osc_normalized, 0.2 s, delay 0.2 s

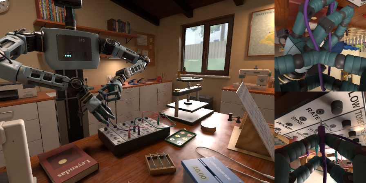R 447 37 877, 38 56 -74, -83 56 0, 4, tips 19 -7 129, 19 13 130, -19 4 131, -19 -5 131. L 411 38 967, 44 -75 -50, 86 51 0, 0, tips 19 4 107, 19 -6 107, -19 -5 109, -19 4 109. Base. Camera 1063 -270 1135, -78 60 -18, 61 79 -1

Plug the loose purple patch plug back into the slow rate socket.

[0.000, 0.000, 0.000, 0.000, 0.000, 0.000, 1.00, 0.000, 0.000, 0.000, 0.000, 0.000, 0.000, 0.000, 0.000, 0.000, 0.000, 0.000, 0.000, 0.000, 0.000, 0.000, 0.000, 0.000, 0.000, 0.99, 0.000, 0.000, 0.000, 0.000, 0.000, 0.000, 0.000, 0.000, 0.000, 0.000, 0.000, 0.000, 0.000, 0.000, 0.000]
